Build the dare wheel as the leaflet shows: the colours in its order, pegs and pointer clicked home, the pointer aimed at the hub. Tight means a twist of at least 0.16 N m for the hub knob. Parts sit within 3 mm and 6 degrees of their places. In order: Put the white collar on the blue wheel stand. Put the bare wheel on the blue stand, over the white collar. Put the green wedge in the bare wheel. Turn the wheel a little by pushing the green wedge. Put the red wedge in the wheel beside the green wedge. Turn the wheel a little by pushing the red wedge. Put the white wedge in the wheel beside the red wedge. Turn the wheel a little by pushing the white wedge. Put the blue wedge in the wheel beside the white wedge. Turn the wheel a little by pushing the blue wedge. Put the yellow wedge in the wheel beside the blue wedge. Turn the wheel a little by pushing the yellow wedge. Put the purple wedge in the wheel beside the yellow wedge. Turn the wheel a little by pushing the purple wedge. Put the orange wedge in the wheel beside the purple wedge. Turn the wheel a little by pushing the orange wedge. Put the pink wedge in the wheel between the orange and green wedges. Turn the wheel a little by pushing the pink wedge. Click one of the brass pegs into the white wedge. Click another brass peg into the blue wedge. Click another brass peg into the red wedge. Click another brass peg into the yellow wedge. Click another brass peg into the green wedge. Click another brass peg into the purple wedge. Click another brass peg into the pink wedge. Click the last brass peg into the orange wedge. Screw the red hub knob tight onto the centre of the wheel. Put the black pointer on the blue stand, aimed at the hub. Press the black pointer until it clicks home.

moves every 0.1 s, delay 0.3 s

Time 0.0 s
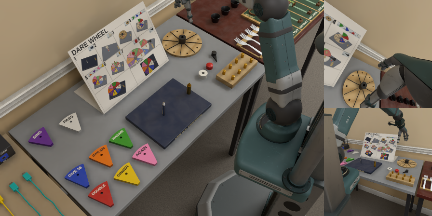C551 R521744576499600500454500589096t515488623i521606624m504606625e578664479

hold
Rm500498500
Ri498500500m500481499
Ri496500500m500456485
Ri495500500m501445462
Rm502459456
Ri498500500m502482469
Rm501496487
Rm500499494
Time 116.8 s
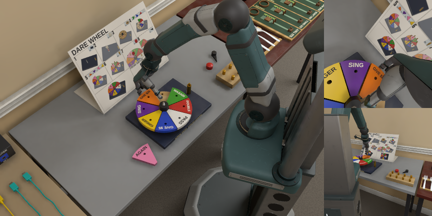C551 R485781493533591474425542551069t515488623i515602625m507543574e548661463

R497500491500496499500
R494500488500494500500i500498501
R493500483500493500500i500496501
R493500479500492500500i500495502
R494501476500491500500
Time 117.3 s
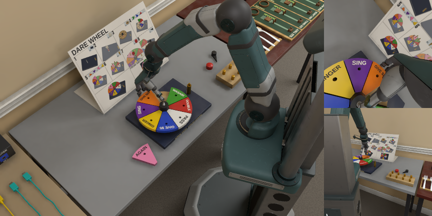C551 R485781490535591476423542548073t515488623i515610622m507543574e548661462

R497500475500491500500i500494502
R499500478500492500500i500493502
R501500483500494499500i500493503
R502500489500496499500i500493503
R502500493500498500500i500492503
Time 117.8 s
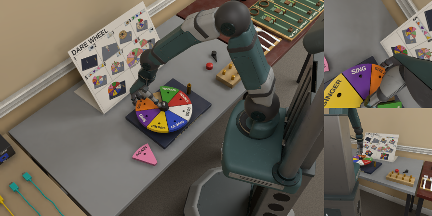C551 R482781479538591483417542536073t515488623i516609622m507543574e547660458

hold
Ri499492502
Ri498493502
hold
R503501500
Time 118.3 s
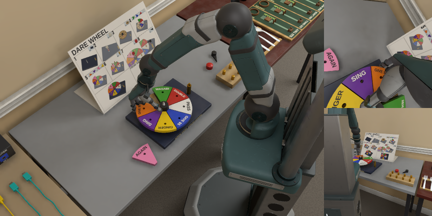C551 R482781474539591485415542531071t515488623i517606624m507543574e548660456

Ri497495501
hold
Ri497495501
Ri497495501
hold
R501500501
R496500501500500499500i497496501
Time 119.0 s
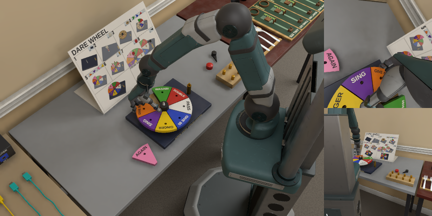C551 R482781474539591485415542531071t515488623i516604624m507543574e547660456

R494496500500499499500
R495489500i498499500
R496488494501498502500i499502499
R497492485501496505500i502505498
R497494471503492509500i502506498
R497492457504488514500i502506498
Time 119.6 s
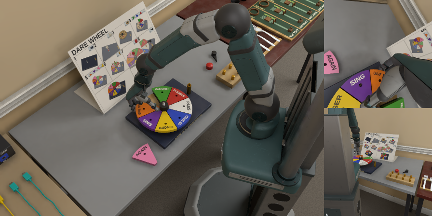C551 R480778474539591486414542530068t515488623i513599625m507543574e548659455

R497491448503486517500
R496491447503485517500
R496493455501487514500
R497496467500492510500
R499498481500496506500
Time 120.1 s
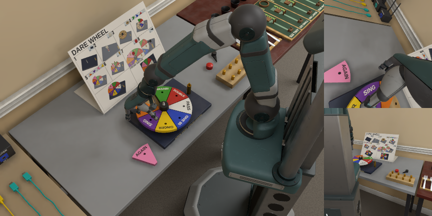C551 R477775454519598497403519513069t515488623i515601625m507543574e559655447

R500499491500498502500
hold
hold
hold
hold
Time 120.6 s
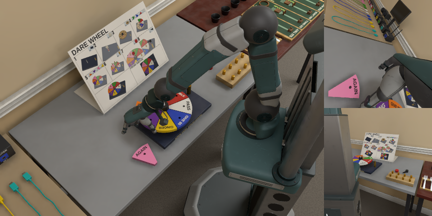C551 R476773443507600500400507502069t515488623i515601625m507543574e561654445

hold
B499500499
B492500494
B478500485
B463501472
R502498500 B452502460
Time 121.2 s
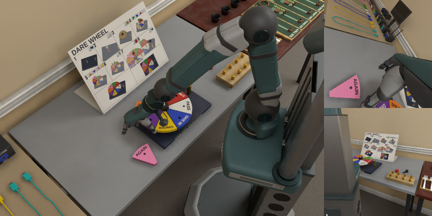C551 R476773442507600500400507502069t515488623i515601625m507543574e563654445

R501499501 B446503456
B444503456
R500500500 B446503459
B453503465
B465502474
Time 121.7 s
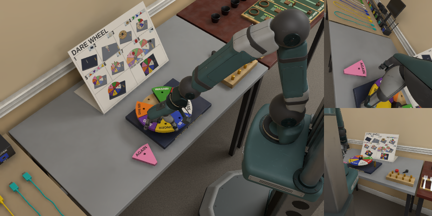C551 R502773448507600499401507513069t515488623i515601625m507543574e587654440

B480502486
R499501500
hold
hold
hold
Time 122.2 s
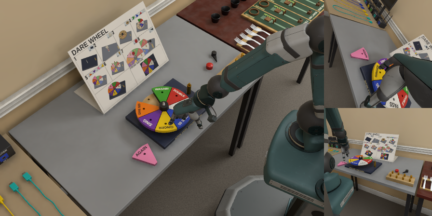C551 R518773451506600499403507522069t515488623i515601625m507543574e603654436

hold
hold
hold
hold
B500500500
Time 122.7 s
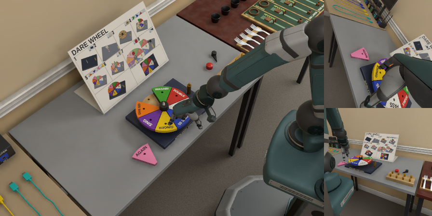C551 R518773450507600498403507521069t515488623i515601625m507543574e602654436

hold
R497501499499501501500t500503501i500501499
R491504497497504502500
R483508493494508504500
R473513489490512506500
R465517486487516508500
R460519485485517509500
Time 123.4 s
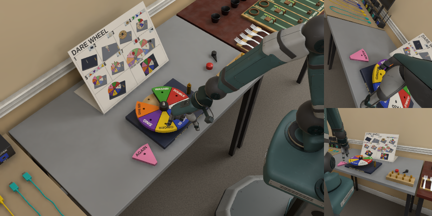C551 R515774449504600495403505525065t515490624i515598626m507543574e600655436

R460518484485517510500
R462518485484516509500
R468515487486514508500
R477511491490510506500
R487506494494506504500
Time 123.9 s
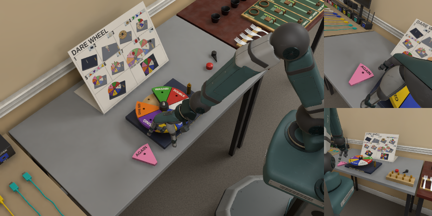C551 R492784440483594469416502554065t515491624i515598626m507543574e578664437

R495503497
hold
R500500501500500500500
hold
hold
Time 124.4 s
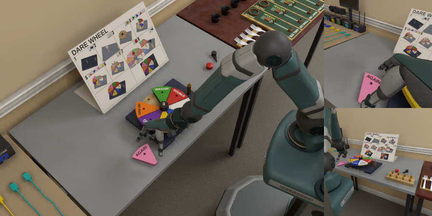C551 R485787437474589462422503562065t515491624i515598626m507543574e572668437

R499507498t500497499i500508497
R497515496500499500500
R496524494i500507498
R495528493500499500500
R496524494500499500500
R497516495500499500500
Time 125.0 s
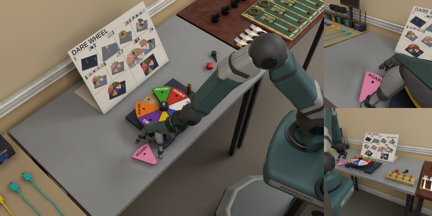C551 R484793435474589461421504561069t515488623i515602625m507543574e567672437

R499508497
hold
hold
hold
hold
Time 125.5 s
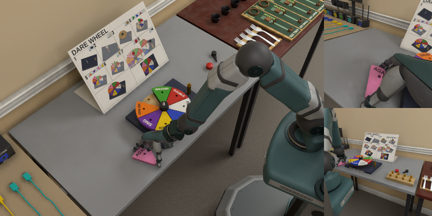C551 R483801433475589461420504560071t515488623i515605624m507543574e561677436

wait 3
Rt500511502i500495502
R500500500501499500500
Rt500509501
Rt500503500i500496501
R500500500501499499500t500508502i500489503m500500499
R500500500501498499500t500514502i500483503m500500497
R500500500504496498500t500517502i500482503
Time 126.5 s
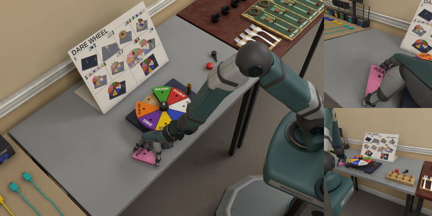C551 R483801433475589461420503559062t515496624i515603625m507543574e561677436

R499500499507491495500t500518502m500500497
R498500498512485493500m500500497
R498500497515480492500m500500497
R498500497517477493500m500500497
R499500497516477494500
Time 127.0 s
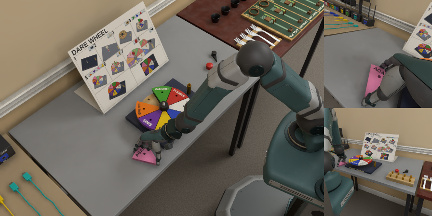C551 R483801434486594469412503548061t516496625i515600625m507543570e562676436

R499500497512481496500m500500497
R500500498508488498500
R500501500500499500500
R500499501495508501500t499517501m500501498
R500492502495508501500
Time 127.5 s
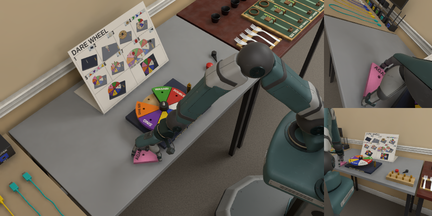C551 R483801433502600492401503515060t516496625i515600625m507543565e562676435

R500482503
R500467507499502500500
R500455513500503500500
R500453523500505500500
R500459534500507500500
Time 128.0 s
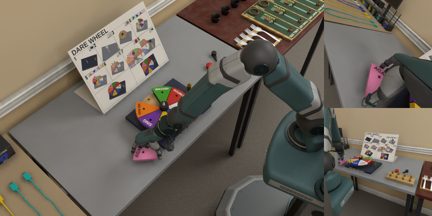C551 R483793435500599487403503524061t515496624i515600625m507544563e567672435

R499473546500509500500
R499487554500511500500
R499496558500511500500
R500499560500511499500
R500500561500511500500
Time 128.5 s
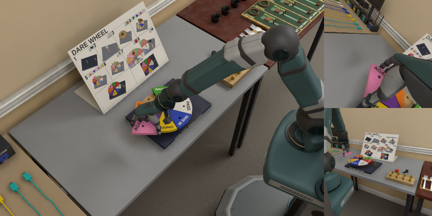C551 R482775454498599486407503538061t515496624i515600625m507544563e577665441

R500500560501511500500
R500502558501510500500
R500504552501509500500
R501511534
R501515516501502500500
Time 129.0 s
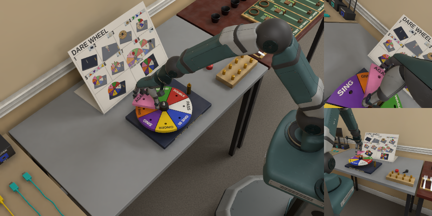C551 R482775486496599487417504556061t515496624i515600625m507544563e575669452

R501510506
Rt501518502m500501499
hold
hold
R502508499
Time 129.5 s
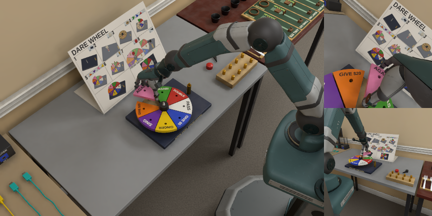C551 R482780495495599487420504560061t515496624i515600625m507544563e572672456

R503516498
R502518498
R501514499
R501508499
hold
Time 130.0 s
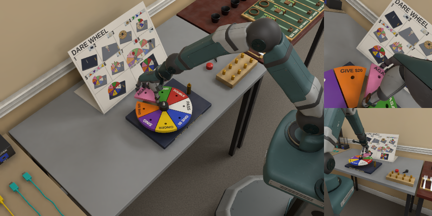C551 R483785494495599488420504560061t515496625i515600625m507545562e570674457

R500500500
hold
Rt501513502i500489503
R500499500499500499500t500504501i500496501
R499498501499500498500t500499500i500501500
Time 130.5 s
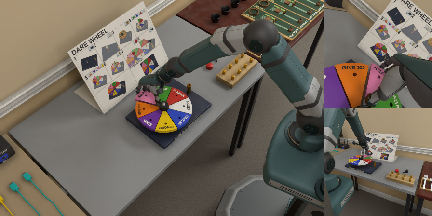C551 R483787494495599488420504560061t515496625i515600625m507545562e569675458

R499498501499500497500t500497500i500502500
R499498501498500497500t500496500i500504499
R498496501497500494500t500494499i500504499m500499505
R497495502495500490500m500498507
R497493503494500486500m500499508
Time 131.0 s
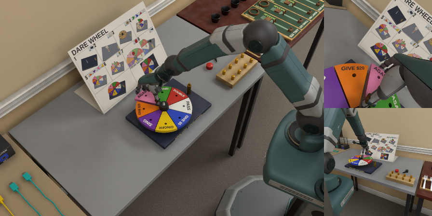C551 R483786494499599486420507560066t515493624i515602625m507545562e569675458

R499491503493499484500i500501500m500500506
R500492502493499485500m500500505
R502495500494500487500
R506497497496500492500
R509498494498499496500
